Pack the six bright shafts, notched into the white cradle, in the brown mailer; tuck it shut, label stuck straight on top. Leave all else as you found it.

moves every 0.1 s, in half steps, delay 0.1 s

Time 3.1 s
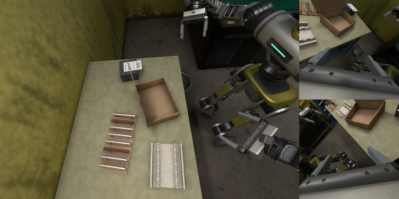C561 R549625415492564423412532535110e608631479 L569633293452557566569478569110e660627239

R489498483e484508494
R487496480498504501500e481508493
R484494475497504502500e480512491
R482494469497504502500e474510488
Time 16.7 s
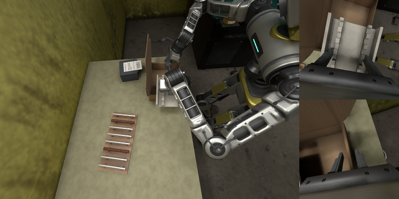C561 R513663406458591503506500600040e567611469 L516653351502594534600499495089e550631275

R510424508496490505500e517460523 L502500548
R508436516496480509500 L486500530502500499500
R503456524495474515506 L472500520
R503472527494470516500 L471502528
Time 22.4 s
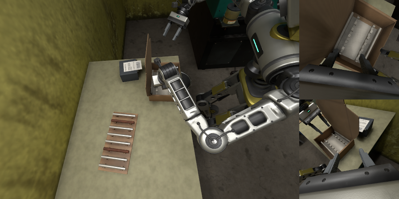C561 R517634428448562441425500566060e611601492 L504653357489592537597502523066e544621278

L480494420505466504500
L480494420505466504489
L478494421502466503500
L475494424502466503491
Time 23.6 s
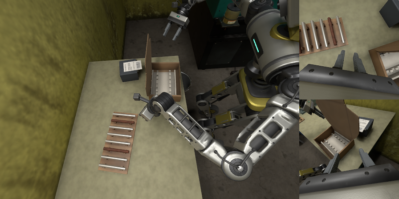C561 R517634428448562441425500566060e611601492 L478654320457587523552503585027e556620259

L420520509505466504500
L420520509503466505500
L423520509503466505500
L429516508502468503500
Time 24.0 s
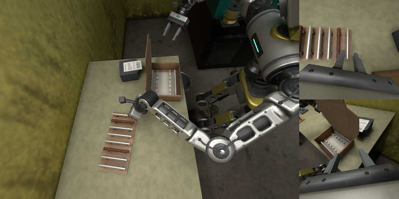C561 R517634428448562441425500566060e611601492 L461659321449585514529501596027e548622271

L444512505502476503500
L463508505502484503500
L482504502
hold
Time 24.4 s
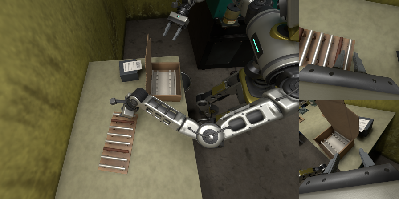C561 R517634428448562441425500566060e611601492 L450661323446584507513500599027e542622282

hold
L500500500
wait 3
L502516499
L503532501
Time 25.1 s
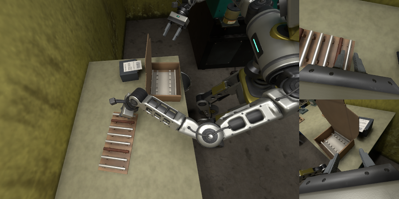C561 R517634428448562441425500566060e611601492 L450661322446584507513500599027e542622283

L502540499500502500500
L503540501
L503536501
L500528500
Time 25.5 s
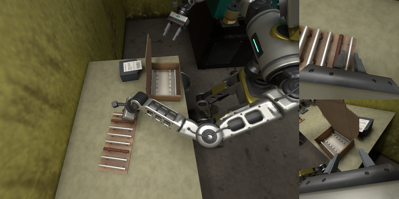C561 R517634428448562441425500566060e611601492 L451669322446584507514500599027e543625283

L500514500
hold
hold
L500500500500500500473
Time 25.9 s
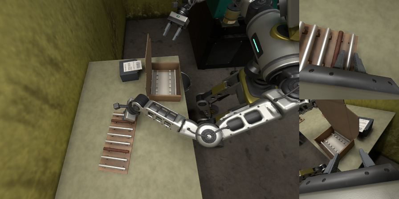C561 R517634428448562441425500566060e611601492 L451673322446584508514500599027e544626283

hold
hold
hold
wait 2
L499478498
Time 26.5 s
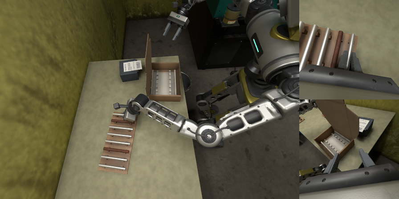C561 R517634428448562441425500566060e611601492 L451673323446584508514500599013e544626283

L501454497
L512430500
L528422496
L559440488502498499500
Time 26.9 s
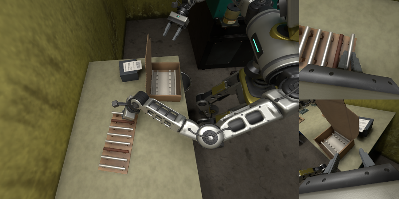C561 R517634428448562441425500566060e611601492 L452664322446584508514500599013e543623281

L585466484
L597484481503498501500
L599488480504498500500
L601488480
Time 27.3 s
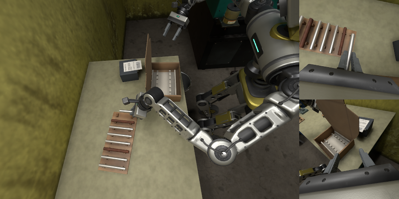C561 R517634428448562441425500566060e611601492 L468655319445583508512499599013e551623267

L601488483503500498500
L601490490503498498500
L598490501503498498500
L587492532504498500500
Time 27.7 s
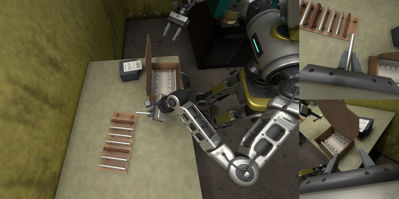C561 R517634428448562441425500566060e611601492 L490652315446583509511496599013e562622254

L569496563504498500500
L543502586503498498500e457522549
L520502599503498498500e443524570
L509504603e441524583
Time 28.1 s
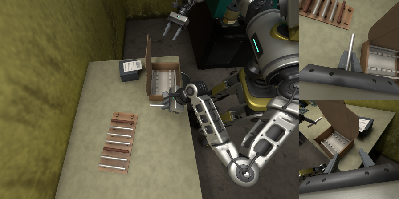C561 R517634428448562441425500566060e611601492 L505651327446583511510493599013e560624257

L506504603504498500500
L506502603
L506502603503500501500
L506502603504500500500e460490585
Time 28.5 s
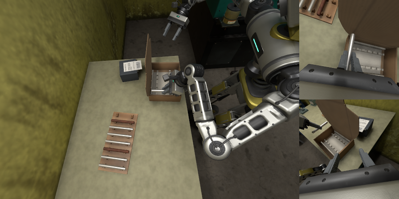C561 R517634428448562441425500566060e611600492 L506652350446584512508491599013e548629276

L506504603504498500500e463480583
L505502601e468474584
L505502601503500501500e478478588
L505504601504500500500e488484589
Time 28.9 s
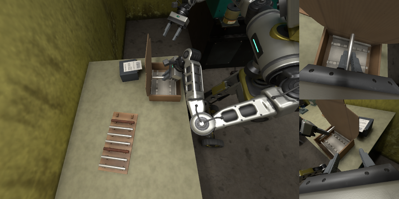C561 R517634428448562441425500566060e611601492 L508653373446583513507489599013e540626296

L508510597504498500500e492478584
L505532575e499490562
L504558547503500501500e508516535
L501560521
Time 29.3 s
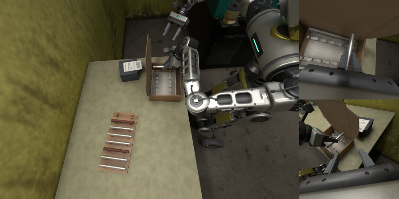C561 R517634429448562441425500566060e611600492 L509657393446583514506487599013e538622314

L500544504
L500522500
L501508497
hold
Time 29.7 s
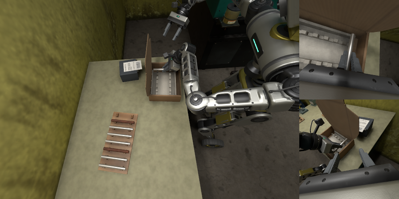C561 R517634428448562441425500566060e611601492 L509666396446583515506486599013e540627315

hold
hold
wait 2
L500508500
L500518500
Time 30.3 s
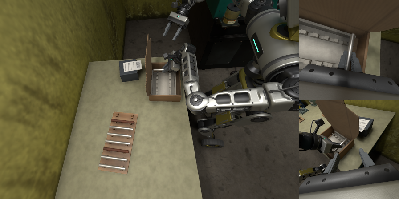C561 R517634428448562441425500566060e611601492 L509667395446583515506486599013e540627315

L500522500
L500518500
L500516500
L500514500
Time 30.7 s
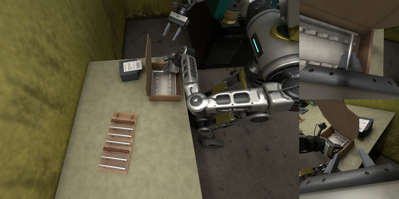C561 R517634428448562441425500566060e611601492 L509671395446583515506486599013e541629315

hold
L500502500500500500510
L500502500500500500508
hold
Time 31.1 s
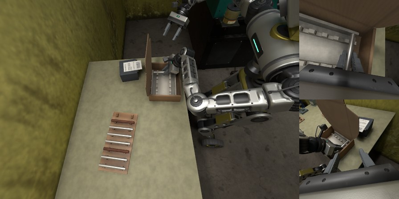C561 R517634428448562441425500566060e611601492 L509673395446583515506486599023e541629315

hold
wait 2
L500478500
L502452499
L500428496
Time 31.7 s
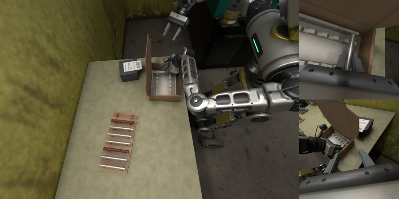C561 R517634428448562441425500566060e611601492 L509671395446583515506486599021e541629315

L495418484499500498506
L487436454497500499500
L478464421
L472486404497502499500
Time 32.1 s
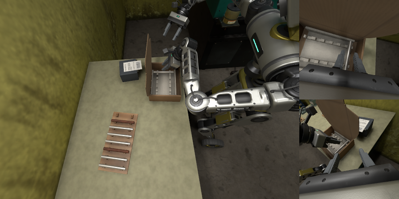C561 R517634429448562441425500566060e611601492 L508656391446583514506487599027e538622311

L471496400496502500500
L472500401496502500500
L472500401496502500500
L471500400
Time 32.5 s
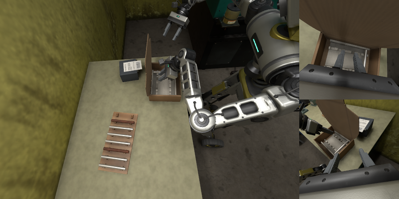C561 R517634428448562441425500566060e611601492 L501654369446583513507489599027e539621291

L471500400497502499500
L471500400496502500500
L471500400496502500500
L468500402496502500500e538480430
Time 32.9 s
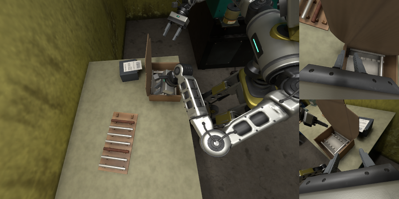C561 R517634428448562441425500566060e611601492 L495654347446583512509492599027e546619272

L463502405e538480440
L448506412496502500500e530484457
L437510419
L424512433496502500500
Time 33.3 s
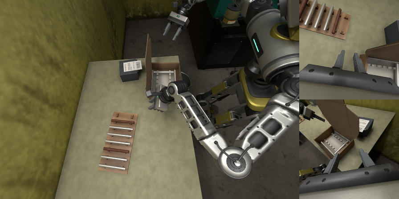C561 R517634428448562441425500566060e611600492 L487654326446584510511495599027e554615259

L414514443
L409514454496502500500
L408516459
L411516465497502502500
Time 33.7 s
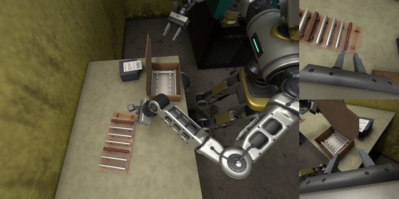C561 R517634428448562441425500566060e611600492 L468658312447584509512497599027e553615261

L416514466497502502500
L433510474
L455508486498500501500
L478504495
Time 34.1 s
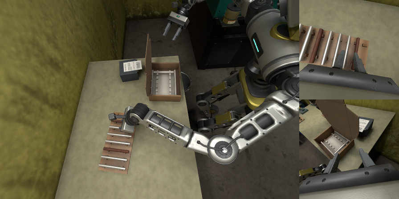C561 R517634428448562441425500566060e611600492 L451661305446584508513499599027e546615270

L493500500
hold
hold
hold
hold
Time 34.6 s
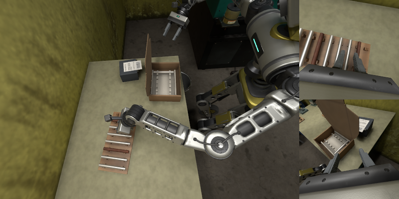C561 R517634428448562441425500566060e611600492 L448661304446584507513500599027e545615272

hold
L500516500
L500534500
L501542502
L501540502
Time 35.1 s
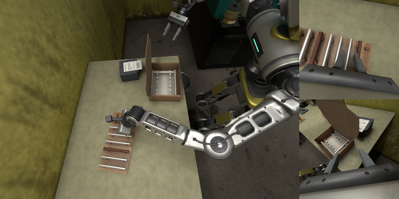C561 R517634428448562441425500566060e611600492 L448665304446584507513500599027e545616273

L501534502
L500526500
L500514500
L500506500
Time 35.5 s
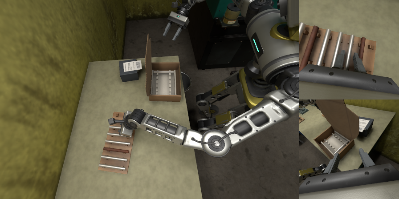C561 R517634428448562441425500566060e611600492 L448672304446584507513500599027e545619274

hold
hold
L500500500500500500473
hold
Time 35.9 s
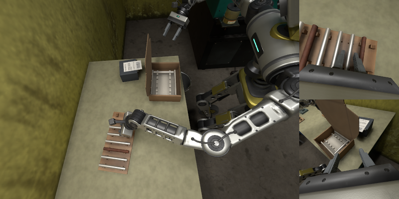C561 R517634428448562441425500566060e611600492 L448673304446584507513500599026e545620274

hold
hold
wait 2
L500476500
L503452501
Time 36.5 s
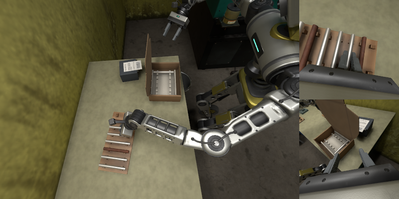C561 R517634428448562441425500566060e611600492 L448673304446584507513500599013e545620274

L516428506
L535422513500498500500
L564444526502498499500
L588474537
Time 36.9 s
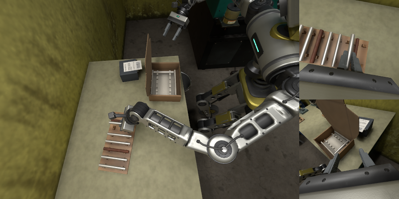C561 R517634428448562441425500566060e611600492 L453658306446584507512500599013e546615269

L599492539503498501500
L601492540
L602494541503498498500e528496466
L599494543e520494475
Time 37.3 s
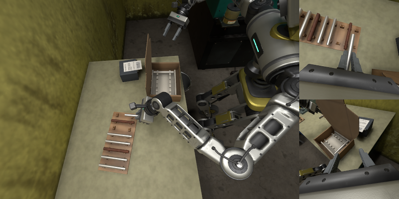C561 R517634428448562441425500566060e611600492 L475655315445583508511498599013e554615259

L597494547502498499500
L592494555502498499500
L580496570503498498500
L566498584503498498500
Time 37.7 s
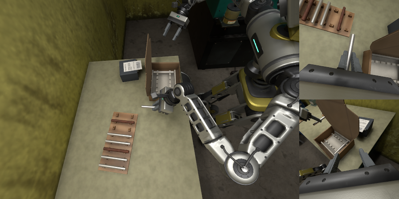C561 R517634428448562441425500566060e611601492 L496654326446583508510497599013e557615256

L545500597
L528500603503498501500
L516500606
L511500607502498499500e454504596
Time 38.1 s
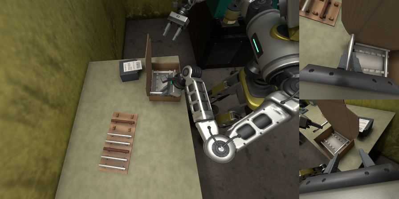C561 R517634428448562441425500566060e611601492 L504654347446584509508495600013e547619270

L510500608504498500500
L511500609
L511500607
L511504602503500501500
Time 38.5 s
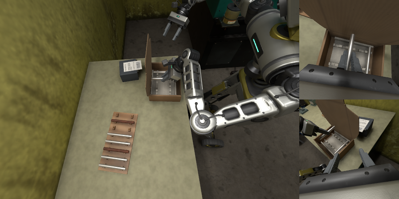C561 R517634428448562441425500566060e611601492 L506654371446584510507493600013e539620292

L508530583503498501500
L505554556
L503558527
L500548507
